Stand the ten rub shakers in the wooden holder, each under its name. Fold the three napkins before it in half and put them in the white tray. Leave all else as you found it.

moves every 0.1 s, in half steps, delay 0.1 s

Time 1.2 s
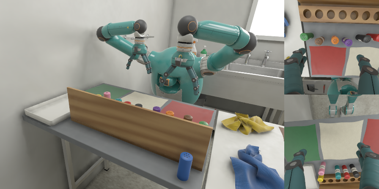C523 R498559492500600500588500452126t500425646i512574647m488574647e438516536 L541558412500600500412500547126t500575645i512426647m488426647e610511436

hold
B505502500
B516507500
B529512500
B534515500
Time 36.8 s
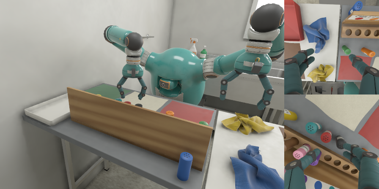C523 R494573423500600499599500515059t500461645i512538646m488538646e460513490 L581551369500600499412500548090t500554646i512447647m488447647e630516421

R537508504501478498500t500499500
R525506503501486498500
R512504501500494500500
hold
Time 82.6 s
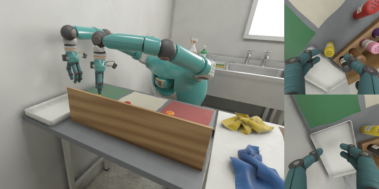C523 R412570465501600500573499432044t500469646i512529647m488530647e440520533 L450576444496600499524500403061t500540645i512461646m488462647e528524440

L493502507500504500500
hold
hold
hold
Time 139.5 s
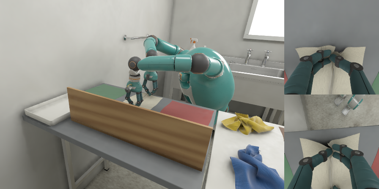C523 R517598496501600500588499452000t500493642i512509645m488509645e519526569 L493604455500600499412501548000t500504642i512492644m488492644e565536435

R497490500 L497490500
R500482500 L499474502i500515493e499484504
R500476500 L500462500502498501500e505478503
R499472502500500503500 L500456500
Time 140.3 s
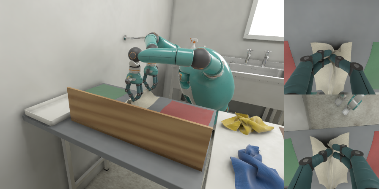C523 R516589496500600500588500452000t500493642i512509645m488509645e521521570 L493591455499600500412499547000t500504642i512493644m488493644e566531436

R492444497498502506500 L492446497498500506500
R489450495498500506500 L491452496498500506500
R487460494500500507500 L487460494498500506500
R483474490500500510500 L483474490500500507500
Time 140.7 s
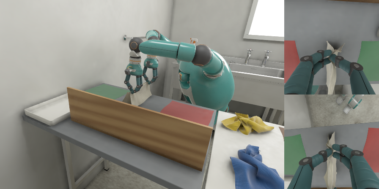C523 R515577495496600499587503452000t500493642i512509645m488509645e523517570 L491580454495600499412496547000t500504642i512493644m488493644e566527437

R475480487499500512500 L473482486499500509500
R464484482499500512500e516498482 L464486482498500513500
R456488479499500512500e517502476 L456486479498500513500
R451490475498500513500e518508471 L451488475500502514500
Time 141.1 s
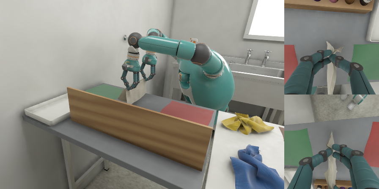C523 R509572492488599499587510452000t500493642i512509645m488509645e526516567 L485575451488599499413490547000t500504642i512493644m488493645e565526438

R449490476500500514500 L449490476500502514500
R450492477500502514500 L453492476498500513500
R458492480499502512500 L456492479499500512500
R469496485499500509500 L467496484499500509500
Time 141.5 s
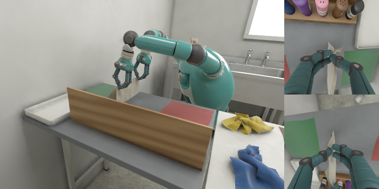C523 R498570487478598498585518451000t500493642i512509645m488509645e530519560 L474573446478598498414482548000t500504642i512493644m488493645e561527441

R478498489500500507500 L478498489498500506500
R489500495 L491498496
hold
hold
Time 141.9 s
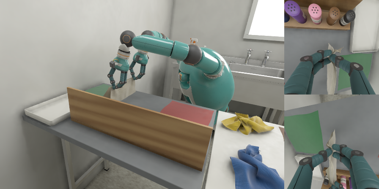C523 R493569484474596498584522451000t500493642i512509645m488509645e532522556 L469572444474597498415479549000t500504642i512493644m488493645e558528443

hold
hold
hold
hold
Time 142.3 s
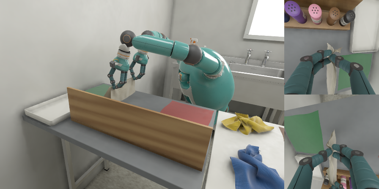C523 R493569484474596498584522451000t500493642i512509645m488509645e532522556 L469572444474597497415479549000t500504642i512493644m488493645e558528443

hold
B503498500
B511493500
B522486500
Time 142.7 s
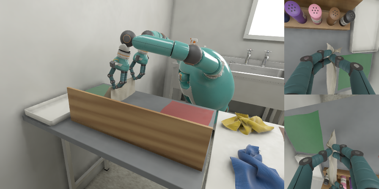C523 R493569484473596498584522451000t500493642i512509645m488509645e532522556 L469572444474597498415478549000t500504642i512493644m488493645e558528443

B533478499
B542472498
B548469498
B550468499
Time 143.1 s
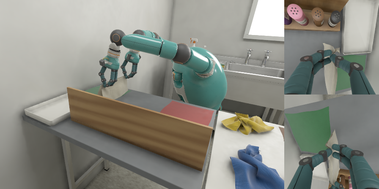C523 R478569490473596498584522451000t500493643i512509645m488509645e517522561 L454572449474596498415478549000t500504642i512493644m488493645e543528448

B548468499
B544471499
B538475499
B530481499
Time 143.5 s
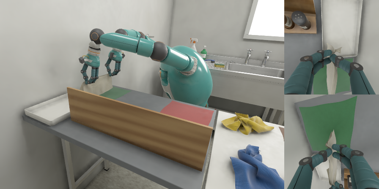C523 R453569499474596498584522450000t500493643i512509645m488509645e493522570 L429572458474597498416479549000t500504642i512493644m488493645e518528457

B519488500
B508495500
B508503500
B519511500
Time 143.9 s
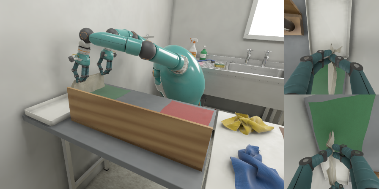C523 R442570502474597498584522450000t500493642i512509645m488509645e482522573 L418572462474597498416479549000t500504642i512493644m488493645e508528460

B533518500
B544523500
B550525500
B549524500
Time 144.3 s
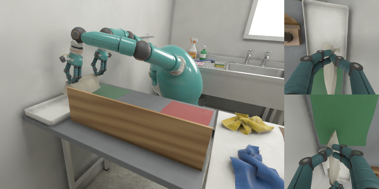C523 R432569492473596498584522450000t500493643i512509645m488509645e472522564 L408572452474597498416479549000t500504642i512493644m488493645e497528450

B543521500
B533516500
B519510500
hold
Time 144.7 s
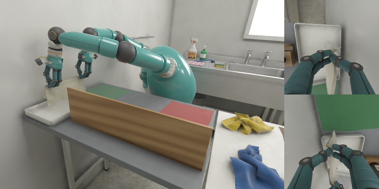C523 R416570478474596498584522450000t500493643i512509645m488509645e456522550 L392573437474597498416479549000t500504642i512493644m488493645e481528437

hold
hold
hold
hold
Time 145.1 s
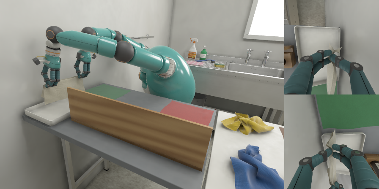C523 R416569478473596498584522450000t500493642i512509645m488509645e455522549 L392571437474597498416478549000t500504642i512493644m488493645e480528436

hold
hold
hold
hold
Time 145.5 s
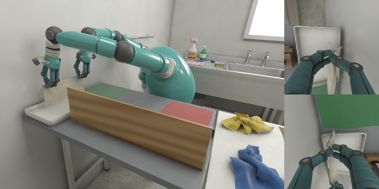C523 R415569478473596498584522450000t500493643i512509645m488509645e455522549 L391572437474597498416479549000t500504642i512493644m488493645e480528436

hold
hold
hold
hold
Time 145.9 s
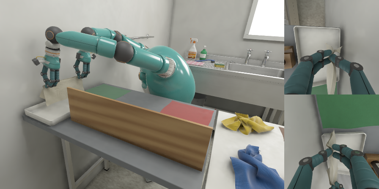C523 R415569478474596498584522450000t500493642i512509645m488509645e455522549 L391572437474597498416479549000t500504642i512493644m488493645e480528436

hold
hold
hold
hold
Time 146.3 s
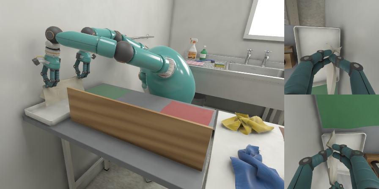C523 R415569478473596498584522450000t500493643i512509645m488509645e455522549 L391572437474597498416479549000t500504642i512493644m488493645e480528436

hold
hold
R492500497498500503500 L493500495499500502500
R486502492495500507500 L486502492499500504500
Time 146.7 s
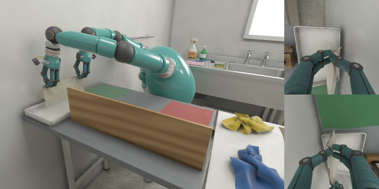C523 R415569478473596498584522450000t500493643i512509645m488509645e455522549 L391572437474597498416479549000t500504642i512493644m488493645e480528436

R477504488493500510500 L475502487497502508500
R468504482489502512500 L468502482496502509500
R464506482488502514500 L464504482496502509500
R466506483488500514500 L465506480496502509500
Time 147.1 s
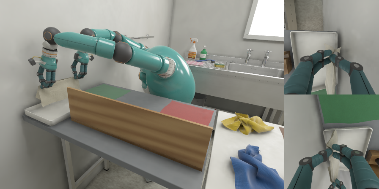C523 R410570475467594493582525448000t500493643i512509645m488509645e454523549 L386572434469595496417475550000t500504642i512493644m488493645e478529437

R472508485490500510500 L470506484496502509500
R477510488494502508500 L477508488497500508500
R485516494 L485514494
R492522497499500502500 L491522499
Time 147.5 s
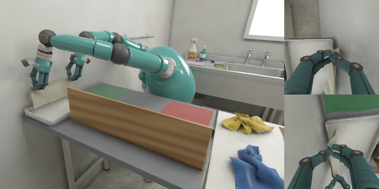C523 R403572472460591488579528446000t500493643i512509645m488509645e453525548 L380574431463593494419471552000t500504642i512493644m488493645e475532440

R496526499 L496526499
R497528500 L498528499
R504522498 L505522496501500498500
R512516494501500498500 L512516494502500497500
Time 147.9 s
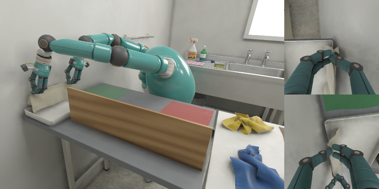C523 R402577471459590487579528446000t500493643i512509645m488509645e452527549 L378579430463593494419471552000t500504642i512493644m488493645e474534440

R520512490502498497500 L517512490502500497500
R524512487501498496500 L521512488503500495500
R524512487501500496500e514500488 L524514487505500493500
R525516489502500497500 L525514486505500493500
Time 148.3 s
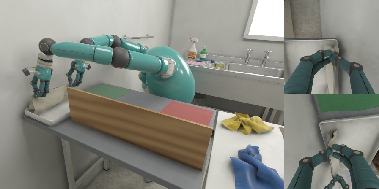C523 R406580469461591488580527447000t500493643i512509645m488509645e453529547 L382582428466594496419473551000t500504642i512493644m488493645e476535437

R526516487502500497500 L525516486505500493500
R526518487502500497500 L526518487505500493500
R528520485503498495500 L526522487505500493500
R528522485 L528524485505498493500
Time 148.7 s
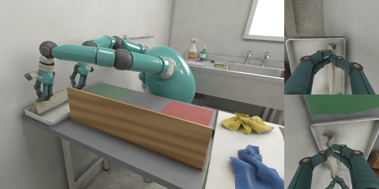C523 R411584466463592489581526447000t500493643i512509645m488509645e456530544 L388586425470596499417475550000t500504642i512493644m488493645e479537434

R528526485501500496500 L526526484505498493500
R525528486501500496500 L526528484505500493500
R525528486501500496500 L525528486505500493500
R524526487502500497500 L524526487505500493500
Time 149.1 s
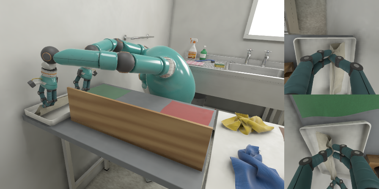C523 R417589463467594490582524448000t500493642i512509645m488509645e458534541 L393591422475597502416477549000t500504642i512493644m488493645e482539430

R523524489502498497500 L521524488503500495500
R520524490 L520524490503500495500
R519522491502500497500 L519524491503500495500
R516520492 L516520492502500497500
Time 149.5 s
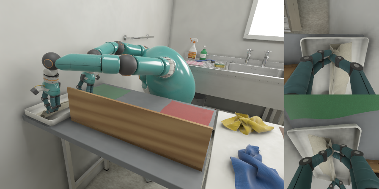C523 R422595461469595491583523449000t500493642i512509645m488509645e460538538 L398597420479598505415479548000t500504642i512493644m488493645e485541427

R513516492500500497500 L513516492502500497500
R509512494 L509512494
L504506498
hold
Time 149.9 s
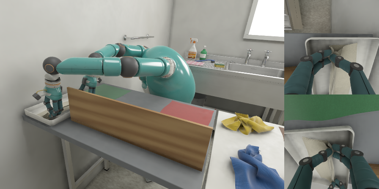C523 R425598459471595491583521449000t500493642i512509645m488509645e462540536 L401601418481598507414480548000t500504642i512493644m488493645e486542426

hold
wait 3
R503500500 L501500498
R504500498t500513494i500488495m500488495 L504500498t500489494i500510495m500511495
R505500496t500500499i500499499m500499499 L504500498t500502501i500499500m500500499
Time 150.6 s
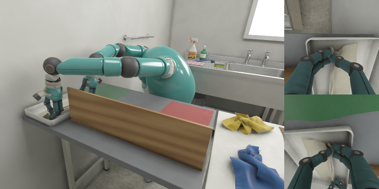C523 R425599459470595491583521449000t500493643i512509645m488509645e462540536 L402601418481598507414480548000t500504642i512493644m488493645e487542426

R507500497t500491502i500506501m500506501 L505500496t500511503i500493502m500493502
R508500496t500490503i500508502m500507501 L506500495t500513504i500492502m500492502
R508500496t500486503i500513502m500511501 L508500496t500516503i500489502m500488502
R508500496t500493502i500513502m500506501 L507498497t500507501i500494501m500494501
